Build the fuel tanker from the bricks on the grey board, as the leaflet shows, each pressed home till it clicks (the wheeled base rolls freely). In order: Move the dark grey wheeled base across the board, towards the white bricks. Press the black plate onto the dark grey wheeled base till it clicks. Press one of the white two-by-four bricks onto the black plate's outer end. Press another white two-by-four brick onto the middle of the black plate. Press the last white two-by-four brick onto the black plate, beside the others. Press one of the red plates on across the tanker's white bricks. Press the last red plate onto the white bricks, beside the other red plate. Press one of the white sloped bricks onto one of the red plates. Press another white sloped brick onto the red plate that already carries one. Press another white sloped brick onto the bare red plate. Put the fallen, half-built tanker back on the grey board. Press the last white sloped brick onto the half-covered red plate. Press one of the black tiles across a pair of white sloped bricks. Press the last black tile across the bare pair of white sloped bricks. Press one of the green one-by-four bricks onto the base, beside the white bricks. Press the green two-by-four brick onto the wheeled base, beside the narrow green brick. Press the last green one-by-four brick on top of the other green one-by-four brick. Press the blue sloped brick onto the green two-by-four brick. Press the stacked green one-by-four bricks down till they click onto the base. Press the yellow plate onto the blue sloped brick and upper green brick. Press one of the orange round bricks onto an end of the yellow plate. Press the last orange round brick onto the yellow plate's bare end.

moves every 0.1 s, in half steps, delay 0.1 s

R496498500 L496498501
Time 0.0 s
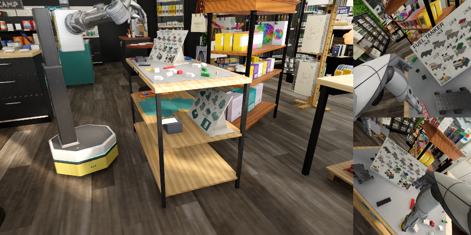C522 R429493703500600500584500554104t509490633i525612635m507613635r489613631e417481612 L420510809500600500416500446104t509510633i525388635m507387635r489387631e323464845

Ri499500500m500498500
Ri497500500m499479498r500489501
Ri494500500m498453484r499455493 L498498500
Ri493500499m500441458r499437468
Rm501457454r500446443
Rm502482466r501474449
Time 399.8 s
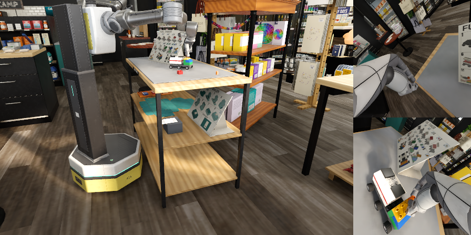C522 R522556686501600501489499599002t518538621i519563622m507549568r489546560e497486580 L397504802500600500489500401000t517460634i517439635m507453580r489457571e306450793

Rt501520493
Rt501520492
Rt501520492
R499506499t501511497i502490496
R499500499t500501500i500499500
R499496499t500499500i500501500
hold
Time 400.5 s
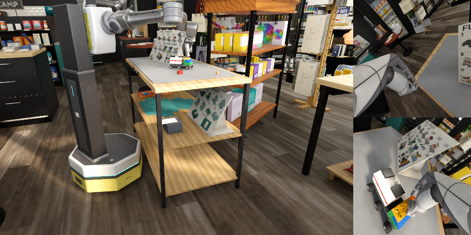C522 R523556686501600501489499599002t518537621i519563622m507549567r489546560e497486580 L397504802499600500489500401000t517460634i517439635m507453580r489457571e306450793

Rt500499500i500501500
R497496500i500501500
Rt499496500i499504500
hold
Rm500500501r500500501
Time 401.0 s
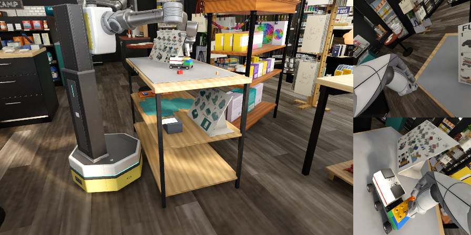C522 R523555686501600501489499599007t517534621i519566623m507549567r489546560e497486580 L397504802499600500489500401000t517460634i517439635m507453580r489457571e306450793

Ri500502500m500499506r500498505
R499490499i500502501r500497507
R499478499t500500501m500500506r500497507
R502470493t499497501i499503501m500500506r500499506
R511470479m500500506r500500504
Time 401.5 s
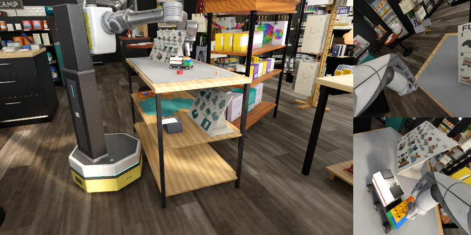C522 R523553686501600501489499599011t517531622i518570624m507548573r489543567e497485580 L397504802499600500489500401000t517460634i517439635m507453580r489457571e306450793

R526480460500502500500m500499505
R537496443
R548510428499502501500r500500501
R557516417
R563518412499502499500
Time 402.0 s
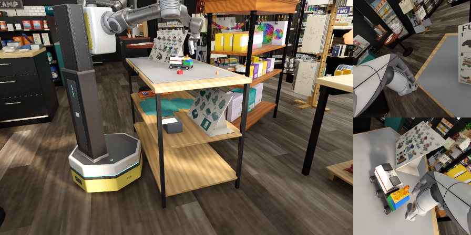C522 R531551674501600501490499599015t516529622i517573624m507547580r489543571e493478576 L397504802499600500489500401000t517460634i517439635m507453580r489457571e305450793

R565518408499502499500
R565518405499502501500e495498494
R565518405499502501500e500502500
R565518408497502500500e504516502
R562518410
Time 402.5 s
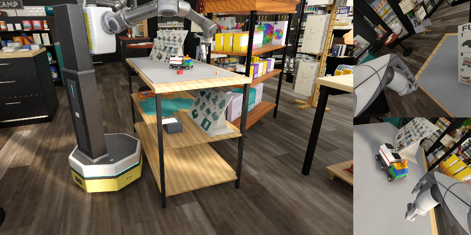C522 R547556652500600501492499600015t516528622i517573624m507547580r489543571e491475573 L397504802499600500489500401000t517460634i517439635m507453580r489457571e305450793

R558518414497502500500
R551516422499504499500
R544514435
R536514447497502500500
R525516462
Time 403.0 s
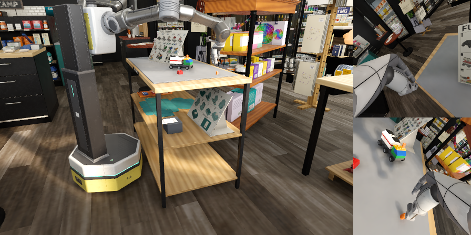C522 R565561628500600501494499600015t516528622i517573624m507547580r489543571e493483574 L397504802499600500489500401000t517460634i517439635m507453580r489457571e305450793

R514520480
R503516492499502499500
R499508499
hold
hold
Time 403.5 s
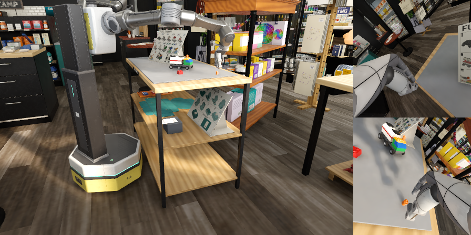C522 R569566622500600500496500600015t516528622i517573624m507547580r489543571e494488575 L397504802499600500489500401000t517460634i517439635m507453580r489457571e305450793

hold
hold
R494506500
R493516498
R493526498
R495530497
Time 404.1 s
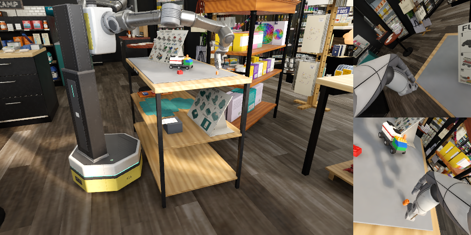C522 R568568622500600500496500600015t516528622i517573624m507547580r489543571e494489575 L397504802499600500489500401000t517460634i517439635m507453580r489457571e305450793

R496526498
R496518498t500502500i500498500
R497508500t501505500i501494500
R497502500t501505500
Rt501505500i501494500
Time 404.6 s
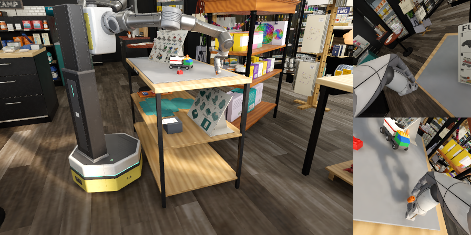C522 R568574622500600500496500600013t516530622i518571624m507547580r489543571e495493575 L397504802499600500489500401000t517460634i517439635m507453580r489457571e305450793

Rt501505500i501494500
Rt501505500i501494500
Rt501505500i500494500
Rt500503499i500497498
Rt501505497i501494496m500500498r500500497
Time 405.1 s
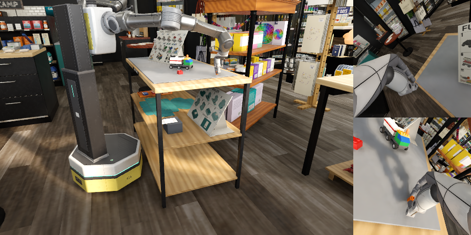C522 R568574622500600500496500600003t517536623i519564625m507547580r489543571e495493575 L397504802499600500489500401000t517460634i517439635m507453580r489457571e305450793

R497496500t501508497i502492495m500500496
R497488500t500508497r500500497
R494480502t500508498m500500497r500500497
R487474509t501508498m500500497r500500497
R479472519500498500500t501508498m500500497r500500497
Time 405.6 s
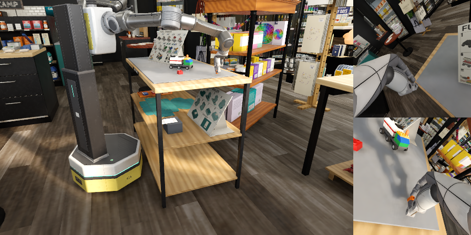C522 R568573622500600500496500600002t517536622i519563624m507547576r489543568e494492575 L397504802499600500489500401000t517460634i517439635m507453580r489457571e305450793

R468472531t501508498m500500497r500501497
R459476539500498500500t501508498m500500497r500501497
R449476548
R443474556t501508498m500500497r500501497e490456495
R435472563500498500500e490454498
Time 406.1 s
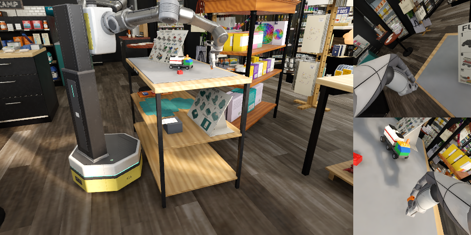C522 R560566631500600499494501600002t517537622i519563624m507547571r489544563e492482572 L397504802499600500489500401000t517460634i517439635m507453580r489457571e305450793

R431470570
R426468576501498501500t501508497m500501498r500502499
R423468579503498500500
R423468576
R426468574500498500500
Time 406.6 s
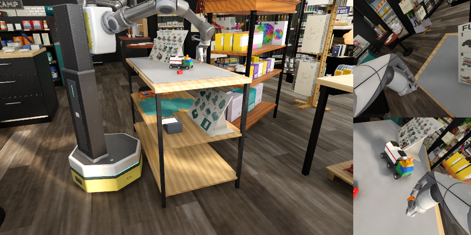C522 R541559650500600499493501600003t517537622i519563624m507548568r489547560e489471572 L397504802499600500489500401000t517460634i517439635m507453580r489457571e306450793

R432472568501496501500
R438474563
R446478553
R453480547500498500500
R459488539
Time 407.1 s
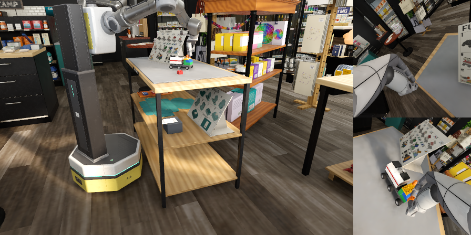C522 R524552668500600499491501600003t517537622i519563624m507548568r489547560e489470572 L397504802499600500489500401000t517460634i517439635m507453580r489457571e306450793

R467494532501498499500
R479506519
R490514506
R496510501501500501500
hold
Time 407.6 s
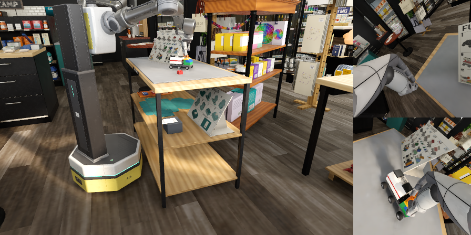C522 R518552675501600499489501599003t517537622i519563624m507548568r489547560e491474573 L397504802499600500489500401000t517460634i517439635m507453580r489457571e306450793

hold
R500502497500500497500
R502504496502500496500
R500504497
R499502499
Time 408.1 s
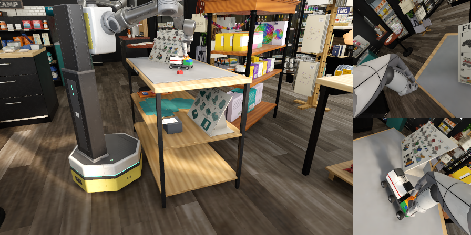C522 R518554675501600500489500599003t517537622i519563624m507548568r489547560e491474573 L397504802499600500489500401000t517460634i517439635m507453580r489457571e306450793

R497502500
R497502500
R497502500
R499504499
R499504499
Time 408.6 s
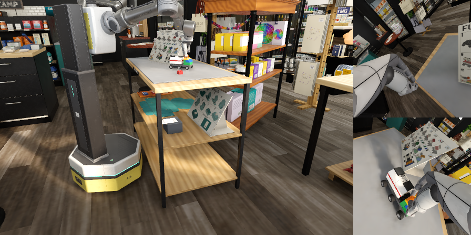C522 R518554675502600501489499599003t517537622i519563623m507548568r489547560e491474573 L397504802499600500489500401000t517460634i517439635m507453580r489457571e306450793

hold
hold
R497498500
R497494500
R497496500500500497500
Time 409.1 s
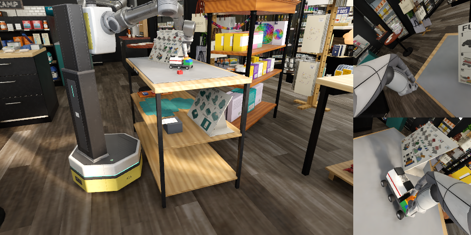C522 R518554675502600501489499599003t517536622i519563623m507548568r489547560e491474573 L397504802499600500489500401000t517460634i517439635m507453580r489457571e306450793

R497496500502500496500
R497498500502500496500
hold
R497502500
R497504500
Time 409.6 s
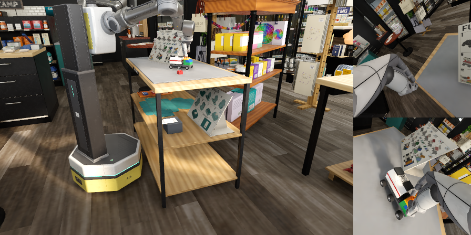C522 R518554675504600501489499599003t517536622i519563623m507548568r489547560e490474573 L397504802499600500489500401000t517460634i517439635m507453580r489457571e306450793

R497504500
R497506497
hold
hold
Rt501508498i500494498m500501500
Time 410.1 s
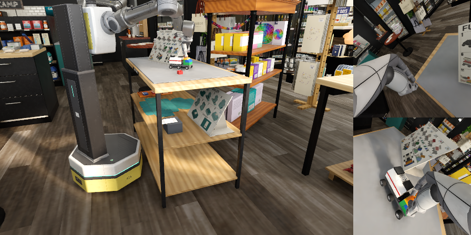C522 R518555675504600502489499599003t517536622i519563623m507548568r489547560e491474573 L397504802499600500489500401000t517460634i517439635m507453580r489457571e306450793

hold
hold
R499502499
R499500499
hold
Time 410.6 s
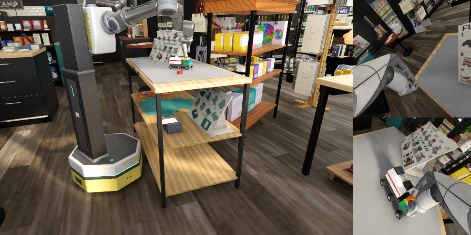C522 R518555675504600502489499599003t517536622i519563623m507549568r489547560e491474573 L397504802499600500489500401000t517460634i517439635m507453580r489457571e306450793

R496498498
R496496498
hold
R499496499
hold
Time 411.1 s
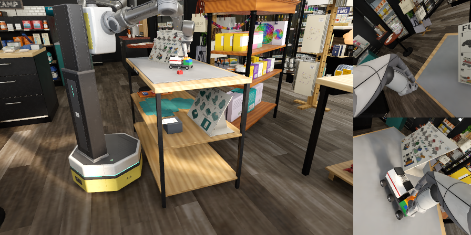C522 R518554675504600501489499599003t517537622i519563623m507549568r489547560e490474573 L397504802499600500489500401000t517460634i517439635m507453580r489457571e306450793

hold
R497498500
hold
hold
R497496500
R494496500
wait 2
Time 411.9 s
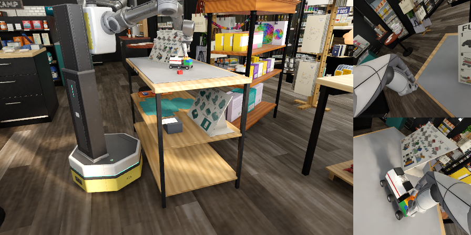C522 R518554675504600501489499599003t517537622i519564624m507549568r489547560e490473573 L397504802499600500489500401000t517460634i517439635m507453580r489457571e306450793

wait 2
R499500499
hold
R497502500
hold
R496502498
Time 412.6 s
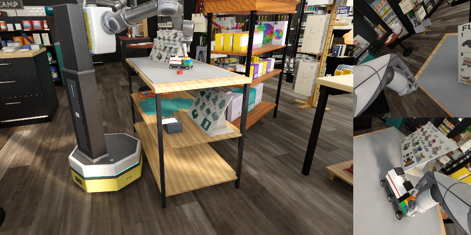C522 R518554675504600501489499599003t517537622i519564624m507549568r489547560e490474573 L397504802499600500489500401000t517460634i517439635m507453580r489457571e306450793

hold
R499502499
hold
hold
hold
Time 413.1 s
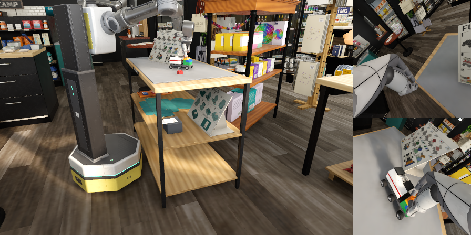C522 R518555675504600501489499599003t517537622i519564624m507549568r489547560e491474573 L397504802499600500489500401000t517460634i517439635m507453580r489457571e306450793

R497506500t501513495i502488494m500499501r500499501
R497510500t502519492i504481490
R499512499t502520492i504480490
R499512499t502520492i504481490
Rt502520492m500501499r500501499
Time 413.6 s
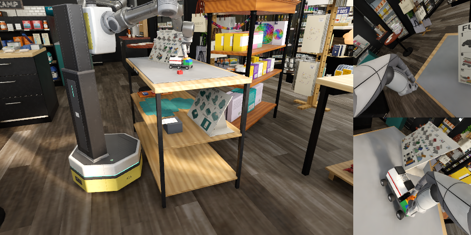C522 R518556675504600502489499599002t518537621i519562623m507548569r489546561e491475573 L397504802499600500489500401000t517460634i517439635m507453580r489457571e306450793

Rt502520493
Rt502520493
Rt502520492
Rt502521492
Rt502521492
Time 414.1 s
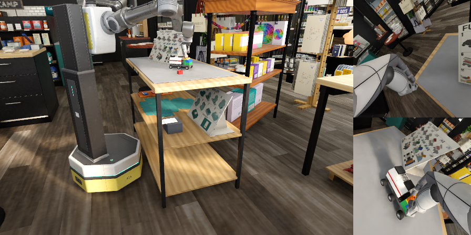C522 R518556675504600502489499599002t518537621i519562622m507549568r489547560e491475573 L397504802500600500489500401000t517460634i517439635m507453580r489457571e306450793

Rt501516495i503486494 Lt499503500i499496500
R497504497t500505498i501495498 Lt499507500i499493500
R497498497t500499500i499500500 Lt498510500i499490500
R499498499i499500500 Lt498511500i499489500
R496498498t500499500i500501500 Lt498511500i499488500
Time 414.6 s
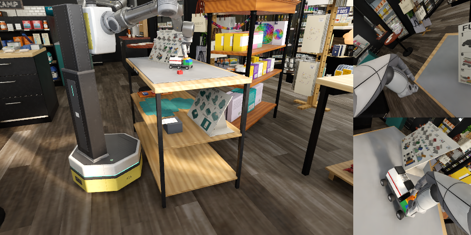C522 R518556675504600501489499599004t517536621i519563623m507549568r489547560e491475573 L397504802499600500489500401007t516466634i517433635m507453580r489457571e306450793

R496496498i500501500 Lt498511500i500488500
Rt500498500i500502500 Lt498511500i500489500
Lt498511500i500489500
R497496500i500501499 Lt498511500i500489500
R497484500i499502500m500499502r500499502 Lt499509500i500491501
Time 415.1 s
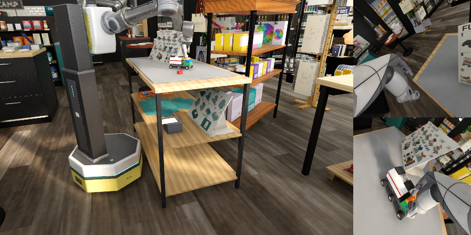C522 R518556675504600501489499599007t517534621i519565623m507549568r489547560e491474573 L397504802499600500489500401030t513481634i516417635m507453580r489457571e306450793

R497470497t500499501i499504501m500499506r500498505 Li500495500
R502460487t499495501i499507501r500499506 Li500498500
R507456472499500501500t499491501i499510501m500500507r500499506
R514464447t498488500i499511500m500500506r500499505
R521476425t498488503i499512502m500499506r500498504
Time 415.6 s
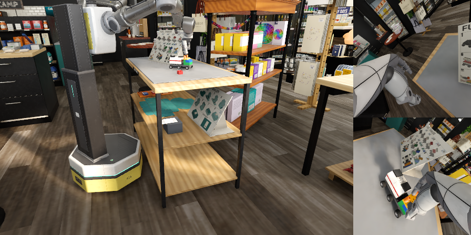C522 R519548672504600501489499599016t516529622i518573623m507548574r489545566e488467572 L397504802499600500489500401046t512492634i516407635m507453580r489457571e306450793

R527480407500500503500t498488506i499511505r500499503
R527478395t497489509i499510508
R522474389t498490508i500506508r500500501e455452486
R508472391t499495505i500505506
R464468420497498503500t499497502i500503503e442460477
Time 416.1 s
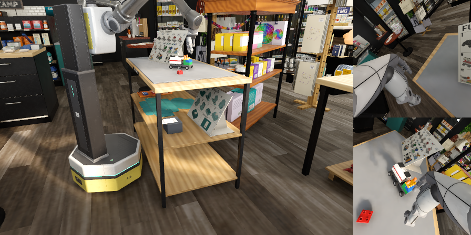C522 R525542648503600501489499599042t512510631i516590632m507547580r489544571e476449569 L397504802499600500489500401046t512492634i516407635m507453580r489457571e306450793

R419466454t500498500e431462470
R396468494497500503500t500499500e433474466
R393474521t500501500e445486471
R402482531t500501500e458486483
R415486530
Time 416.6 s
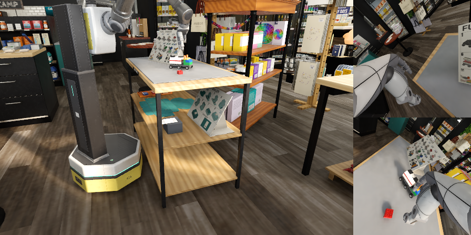C522 R507534639502600500489500599046t512508633i516593635m507547580r489544571e458440562 L397504802499600500489500401046t512492634i516407635m507453580r489457571e306450793

R429488526500500503500
R439490519
R454492514500498503500
R468492509e493478517
R483496505e499478520
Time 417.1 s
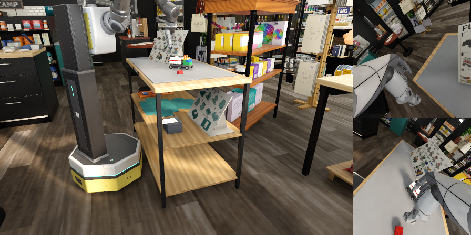C522 R489532645501600499489501599045t512508633i516593635m507547580r489544571e450435561 L397504802499600500489500401046t512492634i516407635m507453580r489457571e306450793

hold
hold
hold
hold
hold
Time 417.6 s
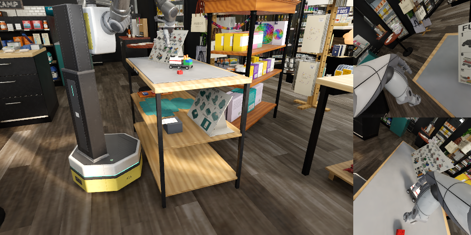C522 R487531646500600500489500599045t512508633i516593635m507547580r489544571e450432564 L397504802499600500489500401046t512492634i516407635m507453580r489457571e306450793

L496500501
hold
L494498500
L496498498
hold
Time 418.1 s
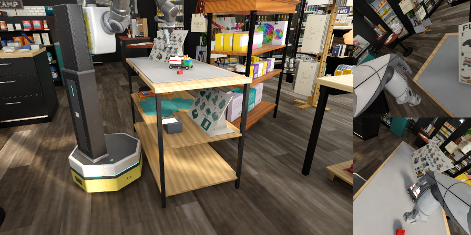C522 R487531646500600500489500599045t512508633i516593635m507547580r489544571e450432564 L397504803499600500489500401046t512492634i516407635m507453580r489457571e305450793

hold
hold
hold
hold
hold
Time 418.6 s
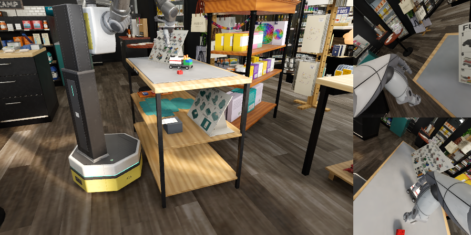C522 R487531646500600500489500599045t512508633i516593635m507547580r489544571e450432564 L397504803499600500489500401046t512492634i516407635m507453580r489457571e305450793

hold
hold
hold
hold
hold
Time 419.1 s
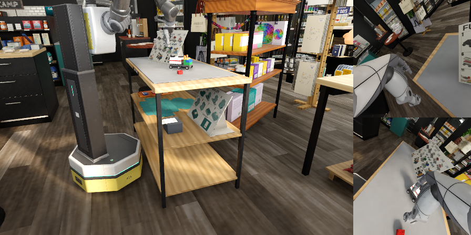C522 R487531646500600500489500599045t512508633i516593635m507547580r489544571e450432564 L397504803499600500489500401046t512492634i516407635m507453580r489457571e305450793

done
